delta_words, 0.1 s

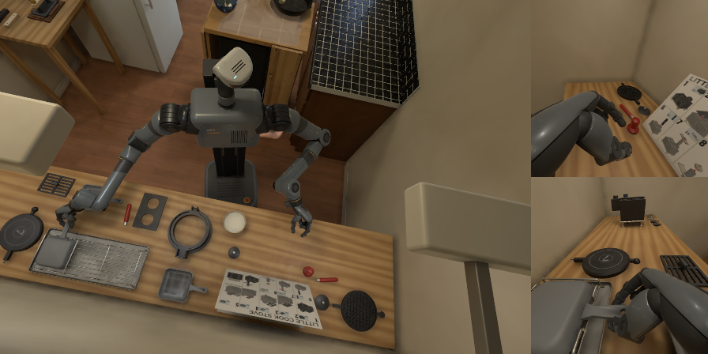R -811 1287 232, -14 79 -60, -92 11 37, 8, tips 17 27 123, 25 59 124, 6 45 64, -14 43 56. L 278 1134 192, -20 70 -69, -96 -1 28, 15, tips 17 -25 124, 25 -68 125, 6 -44 75, -13 -40 67. Base. Camera 1336, 10 92 37, 99 -11 0

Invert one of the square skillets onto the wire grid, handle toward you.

R down 12 away 2 tipaway 1 cw 1 close 8t508533486i497469482m500500500r500500500 L right 0t500500500i501499500m500500499r500500500 B500500500
